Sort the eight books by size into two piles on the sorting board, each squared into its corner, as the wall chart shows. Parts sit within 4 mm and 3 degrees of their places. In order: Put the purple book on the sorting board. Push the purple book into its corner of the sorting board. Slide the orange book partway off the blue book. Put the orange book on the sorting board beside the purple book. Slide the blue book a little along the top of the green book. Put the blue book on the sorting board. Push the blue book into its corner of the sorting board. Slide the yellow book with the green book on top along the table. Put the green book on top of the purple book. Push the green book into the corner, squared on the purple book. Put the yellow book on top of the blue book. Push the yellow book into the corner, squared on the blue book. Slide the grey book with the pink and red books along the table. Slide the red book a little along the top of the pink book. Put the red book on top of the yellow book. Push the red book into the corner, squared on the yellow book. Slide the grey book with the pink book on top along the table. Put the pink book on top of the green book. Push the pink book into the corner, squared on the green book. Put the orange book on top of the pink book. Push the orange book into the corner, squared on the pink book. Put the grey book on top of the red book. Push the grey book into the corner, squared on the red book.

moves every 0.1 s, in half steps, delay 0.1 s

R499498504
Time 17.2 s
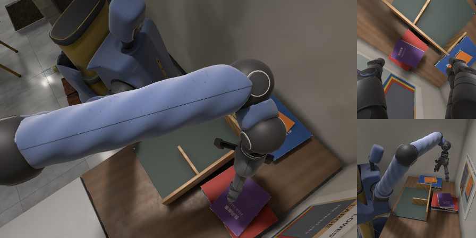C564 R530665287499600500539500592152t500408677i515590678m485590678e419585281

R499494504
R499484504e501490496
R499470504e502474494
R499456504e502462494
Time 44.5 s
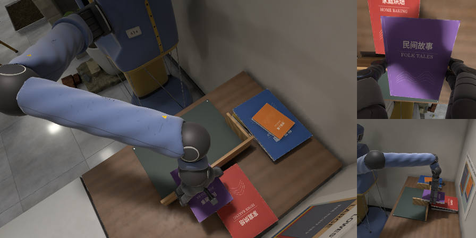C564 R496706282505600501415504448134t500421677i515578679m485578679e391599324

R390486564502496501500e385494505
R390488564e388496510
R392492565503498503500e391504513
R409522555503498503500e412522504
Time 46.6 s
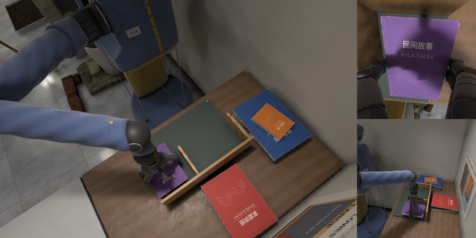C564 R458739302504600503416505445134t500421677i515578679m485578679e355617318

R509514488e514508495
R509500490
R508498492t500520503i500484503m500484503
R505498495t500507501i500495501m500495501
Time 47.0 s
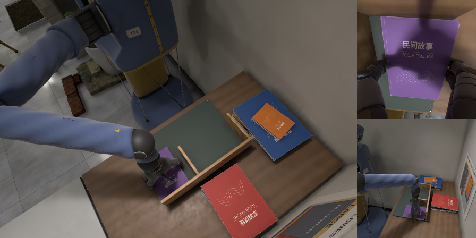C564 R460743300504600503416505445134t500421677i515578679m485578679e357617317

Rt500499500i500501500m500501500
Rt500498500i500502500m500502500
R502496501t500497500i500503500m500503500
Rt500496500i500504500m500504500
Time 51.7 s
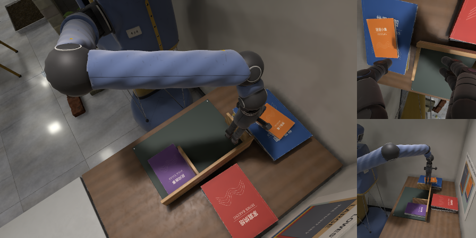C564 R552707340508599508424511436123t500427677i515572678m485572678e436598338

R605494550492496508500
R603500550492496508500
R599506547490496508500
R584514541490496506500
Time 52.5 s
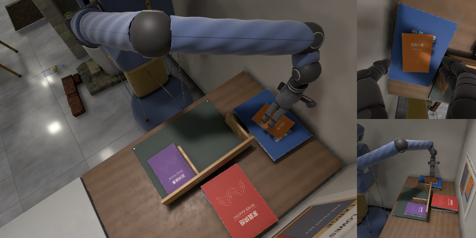C564 R582712353499600500427499432123t500426677i515572678m485572678e473604362

hold
hold
hold
hold
R498498499
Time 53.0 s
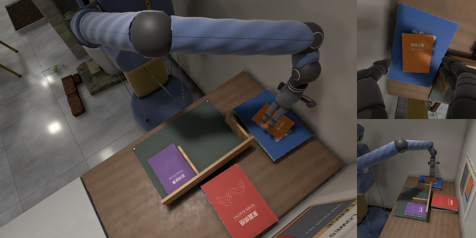C564 R582712353499600500427499432123t500426677i515572678m485572678e473604362

R498498499
R498498499
hold
hold
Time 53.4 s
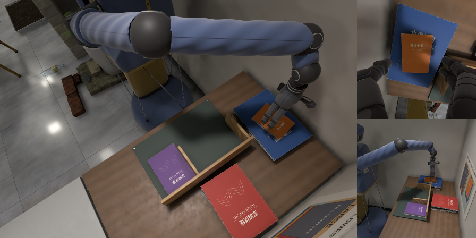C564 R582712353499600500427499432123t500426677i515572678m485572678e473604362

R499510502t500501500i500498500m500498500
R499528502
R499550502t500501500
R499564504500498500500
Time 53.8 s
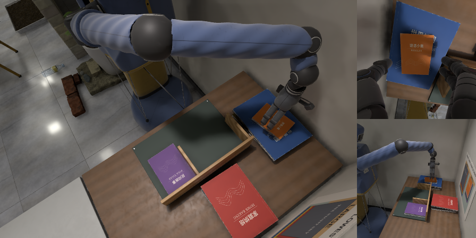C564 R582718352499600499427499432121t500427677i515571678m485571678e474607360

R497562503
R497548503
R499534504
R501524502t500503500i500495500m500495500
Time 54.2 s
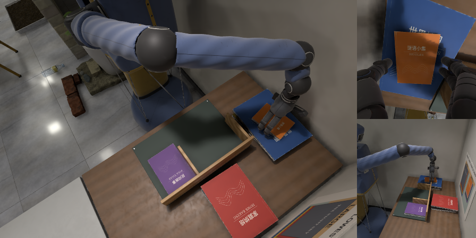C564 R582730353499600500427499431121t500427677i515571678m485571678e475613357

R499512502t500511500i500487500m500488500
Rt500511500m500488500
Rt500509500i500494500m500494500
Rt500495500m500499500
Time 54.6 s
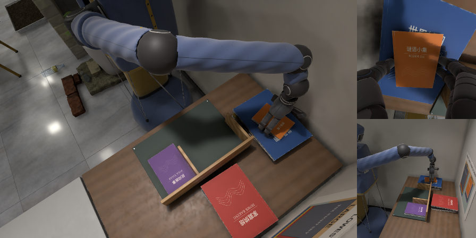C564 R582732353499600500427499431104t500435677i515561678m485561678e475615357

Rt500505501i500492501m500493501
Rt500516500i500484500m500485500
Rt500525500i500479500m500479500
R499498504500502500500m500481499
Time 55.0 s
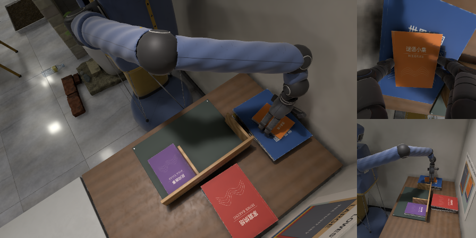C564 R581732353499600500427499431101t500435677i515559678m485559678e475614357

R498498508500510500500t500528498i500476498m500477498
R495498511500522500500t500527498i500478498m500479498
R489498518500536500500t500524499i500481499m500482499
R484498523500548500500t500519500i500485500m500486500
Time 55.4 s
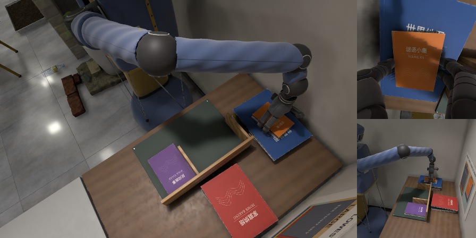C564 R580731355499600500417499444097t500436677i515556678m485556678e474616355

R483500526500552500500t500513500i500489500m500490500
R485498525501552498500t500509500i500492500m500493500e490504489
R485500525501552498500t500506500i500494500m500495500e493492496
R483500526500554500500t500505500i500495500m500496500
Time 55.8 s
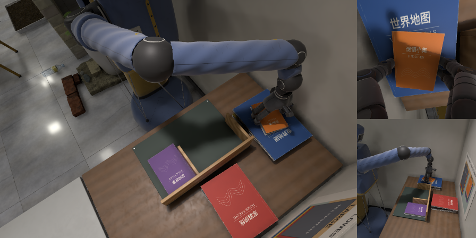C564 R577732360499600500402499480099t500435676i515557678m485557678e471616353

R483498525500554500500t500504500i500497500m500497500e493510488
R485500525501554498500t500503501m500498500e491496494
R485500525501554498500t500502501i500498500e491498494
R483500526501552498500m500498500e493508488
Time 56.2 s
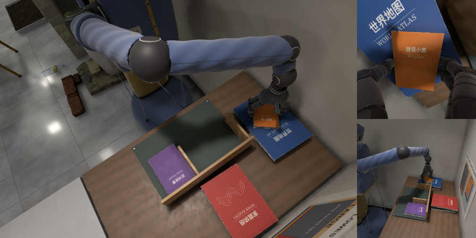C564 R574731365499600499402499521101t500433677i515557678m485557678e469615351

R485500527501552498500t500504500e493500494
R485500527501552498500t500506500i500497500m500497500e495496497
R485500527500554500500t500507500e494510490
R485498525500554500500t500507500i500496500e495502495
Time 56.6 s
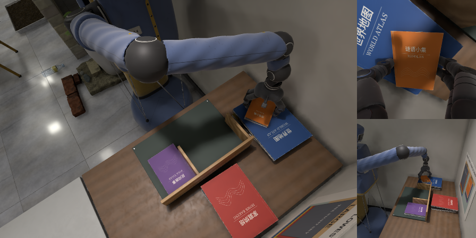C564 R570731370499600499418500557101t500434677i515557678m485557678e468614350

R485500525501552498500e494492498
R485498525501550498500t500506500e493498494
R488500522500540500500i500497500
R492500514500528500500t500504500m500498500
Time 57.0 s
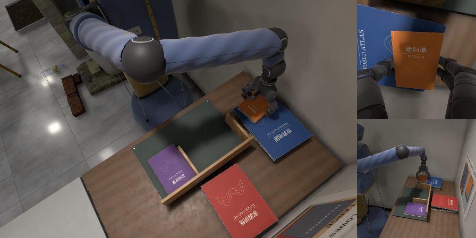C564 R567731374499600500441500581100t500434676i515557678m485557678e466613349

R496500509500516500500t500501500i500499500m500499500
Rt500499500i500501500m500501500
Rt500498500i500502500m500502500
R501498502t500497500i500504500m500504500
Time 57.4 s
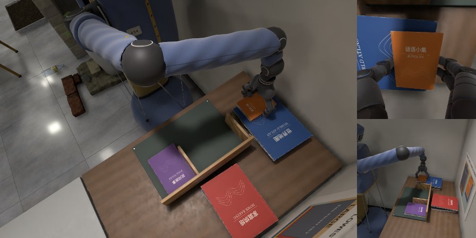C564 R566732376499600500449499586103t500432676i515558678m485559677e466614348

Rt500496500i500505500m500505500
Rt500496500i500508500m500508500
Rt500500501m500506500
Rt500502500i500504500m500503500
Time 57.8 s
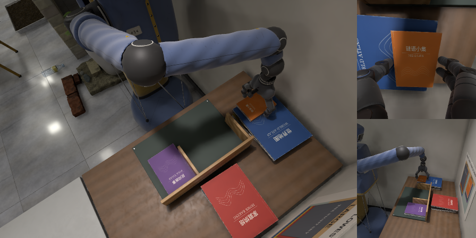C564 R567732376499600500449500586113t500429676i515564678m485565678e466614348

Rt500503500
hold
Rt500501500
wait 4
R501498504
hold
hold
hold
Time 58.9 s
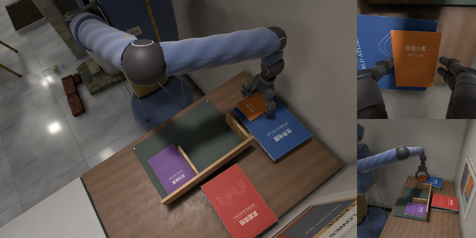C564 R567732376499600500449500586112t500432676i515566678m485566678e466614348

R499502502497498497500
R498506501493496496500
R498506501491496496500
R498504501493496494500
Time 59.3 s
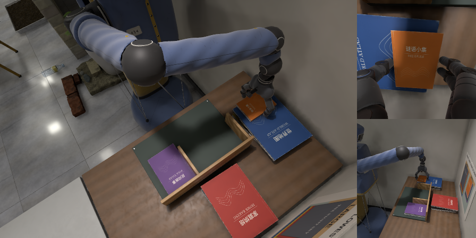C564 R566733376501600497448503585112t500432676i515566678m485566678e466614348

R499502502
hold
R499498502498500499500
R499498502t500504500i500495500m500495500
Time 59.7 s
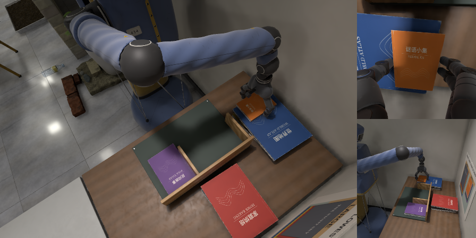C564 R566733375503600494447506584112t500432676i515566678m485566678e465614348

Rt500512500i500487500m500487500
Rm500487500
Rt500500501i500499500m500498500
Rt500510501i500493501m500493501
Rt500521500i500485500m500485500
Rt500527499i500480500m500480500
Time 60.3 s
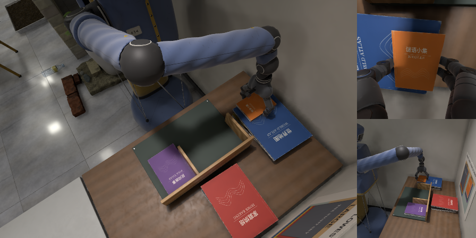C564 R566733375504600494447507584103t500435677i515561678m485561678e465614348

hold
Rt500528498i500477499m500477499
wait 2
R499482502
R494460500500498500500
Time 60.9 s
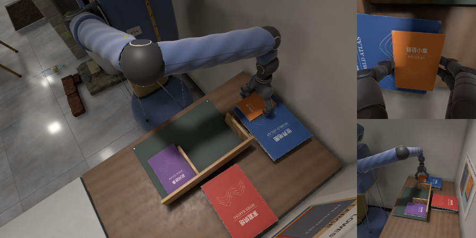C564 R566732375503600494447507584101t500437677i515560678m485560678e465613348

R476428496500492500500
R454410488500484500500e446440492
R421422477500474500500e418440474
R395452468499466502500
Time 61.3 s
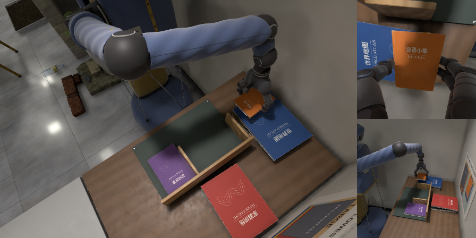C564 R559718373504600494440507579101t500437677i515560678m485560678e458605347

R380478462499460502500
R376496461501458502500
R375504463501458502500e381490448
R375504463499460502500e379490456
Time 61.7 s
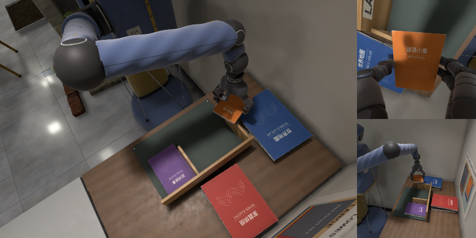C564 R530715364506600496417507555101t500437677i515560678m485560678e427597334

R375502463499460502500e378494462
R375502463501458502500e374500467
R377502464501458502500e373502473
R377502464501460502500e372506477
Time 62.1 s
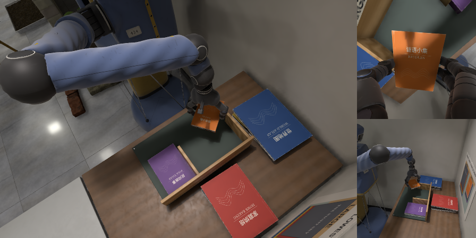C564 R503716356507600498404507526101t500437677i515560678m485560678e399595327

R376502461499460502500e370510482
R376502461499460502500e366514490
R377502464499460504500e367518494
R377500464499458504500e368522500
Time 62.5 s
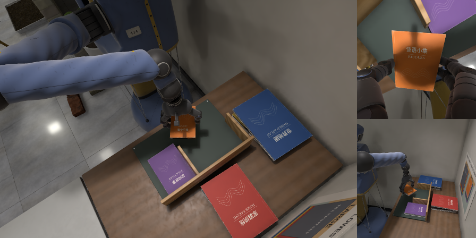C564 R476717348507600500400507495101t500437677i515560678m485560678e369598324

R377502464499458502500e366526508
R378504462499460502500e364530514
R378506462499460502500e369536519
R382512463499460504500e375544521
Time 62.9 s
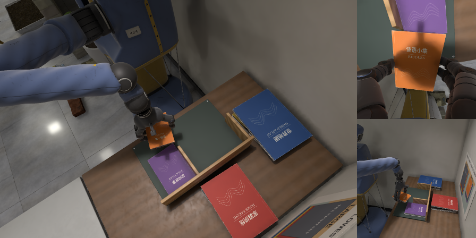C564 R449719339507600502407507464101t500437677i515560678m485560678e339604328

R395534468499466504500e396554516
R414552473499472504500e419556510
R448550484499484502500e456542503
R479538494499494502500
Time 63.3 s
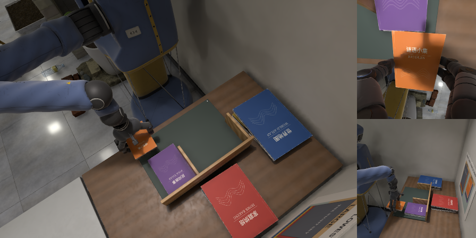C564 R431728334506600504416507446101t500437677i515560678m485560678e323613330

R496520501
R502506501498500501500
hold
hold
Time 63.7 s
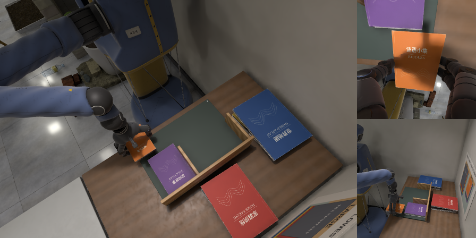C564 R429732334505600503417506445101t500437677i515560678m485560678e321616329

hold
R496510499
R495524497
R495534497
R497536497
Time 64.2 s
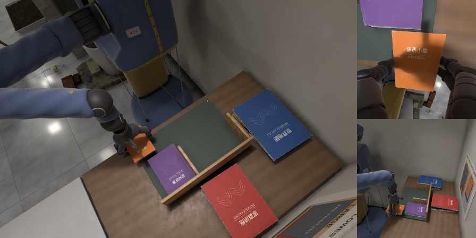C564 R429736333505600503417506445101t500437677i515560678m485560678e321619328

R498532499
R499524502t500521499i500483500m500483500
R501512504t500507500i500494500m500494500
Rt500499500i500501500m500501500e498500501
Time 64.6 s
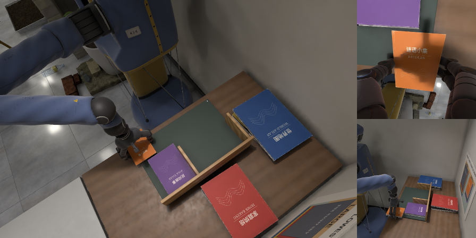C564 R428743332505600504417506445101t500437677i515560678m485560678e322622327

Rt500498500i500502500m500502500
Rt500497500i500503500m500503500
Rt500497500i500504500m500504500
Rt500494500i500507500m500507500
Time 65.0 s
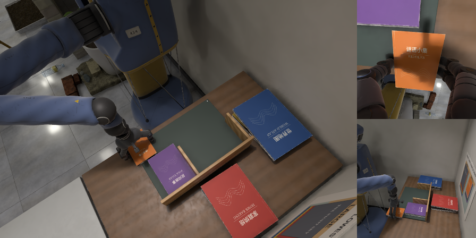C564 R428743332505600503417506445107t500433677i515563678m485563678e322621327

Rt500497500i500505500m500505500
hold
hold
hold
R499498502
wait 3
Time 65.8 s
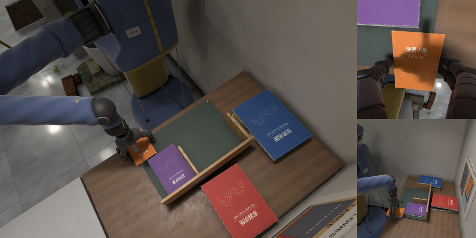C564 R428743332505600503417506445116t500430677i515568678m485568678e322621327

R501480502
R505458503500502500500
R523436508500514500500
R546426514499530502500t500498500i500503500m500503500e535454501
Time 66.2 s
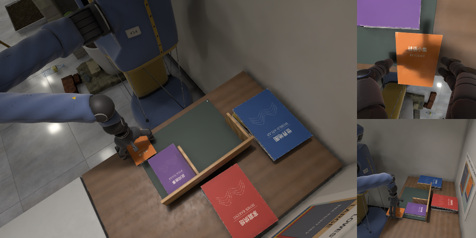C564 R430736333506600503414507449116t500430677i515568678m485568678e322618328

R579444521499548502500t500491500i500511500m500511500e573446488
R605468526499564502500t500482500i500519500m500514501e606456476
R615482528502570501500t500475497i500520498m500520498e618466475
R615486528500572500500t500477494i500526491m500527491
